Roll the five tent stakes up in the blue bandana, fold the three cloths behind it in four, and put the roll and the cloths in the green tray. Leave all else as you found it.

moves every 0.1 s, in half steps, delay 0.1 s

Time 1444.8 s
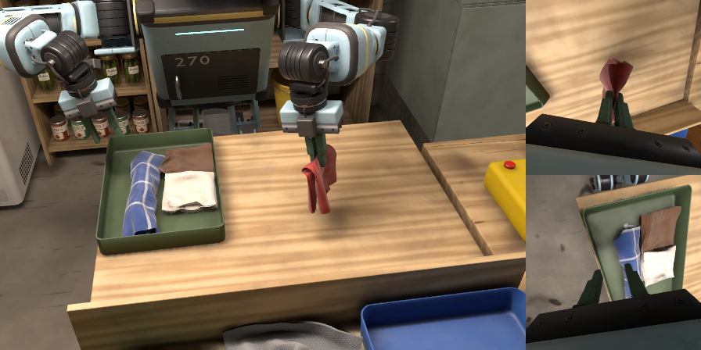C538 R408672509524597503596476513040e329621547 L519660469517598488589480460006e555624536

L424490494496534497500
L424490494494536497500
L426492494494536497500
L428492494496534497500e461490489
L430496493496532497500e457488492
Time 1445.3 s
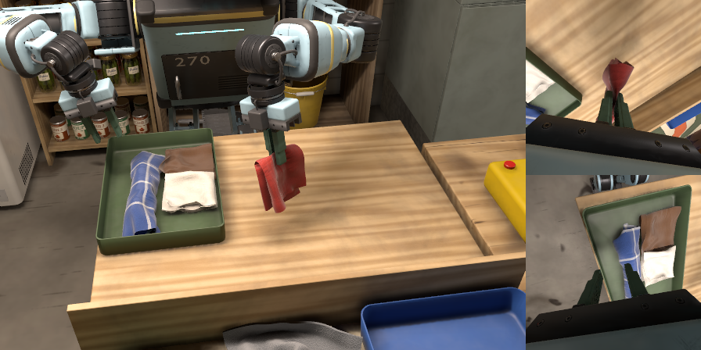C538 R408672509524597503596476513040e329621547 L499657467514597479571475434006e544622532

L435500491496532497500
L439502492497530496500
L439502490495530495500
L439502490495530495500
L439502492497530496490
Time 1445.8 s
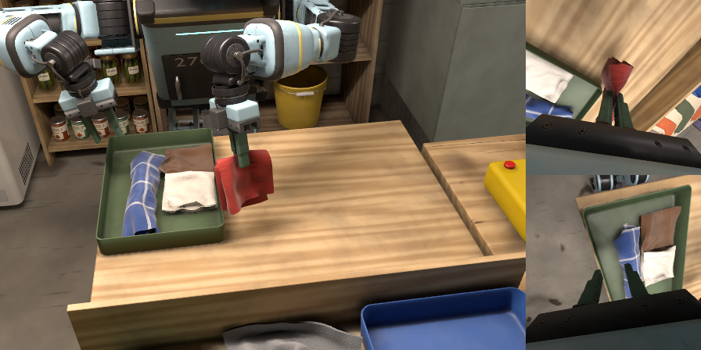C538 R408672509524597503596476513040e329621547 L482658465511595471548470418006e533621530

L441502492497530496500
L441504490495530495500
L443506490495530495500
L445508491495528495500
L453512492494522497500
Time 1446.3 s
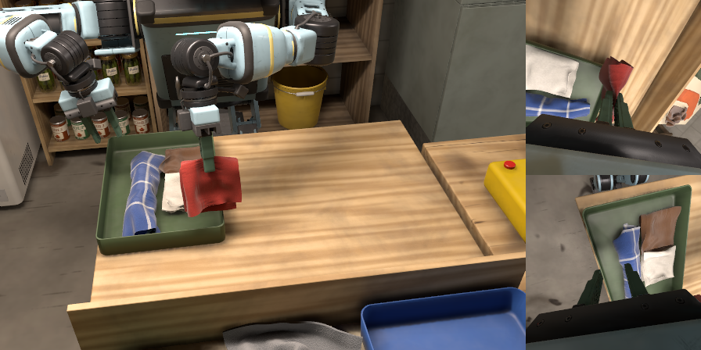C538 R408672509524597503596476513040e329621547 L466659462507593465523465409005e521622529

L461516493494516497500e476502501
L467522493494512497500
L470522496492510499500
L482514498496506499500
hold
